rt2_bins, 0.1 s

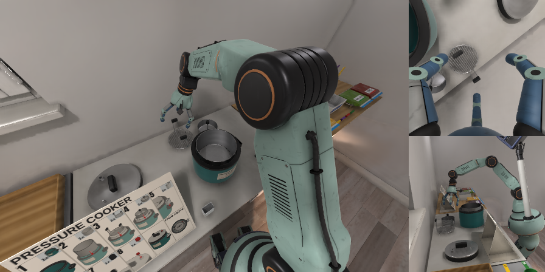R 548 220 1077, 7 35 -93, 66 68 31, 115, tips 0 -66 147, 57 33 146, -56 32 147. Base. Camera 49 194 1511, 63 -14 -76, -21 -98 0

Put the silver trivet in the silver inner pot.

0 136 133 123 129 136 128 48 128 128 128 128 128 128 128 128 128 128 128 128
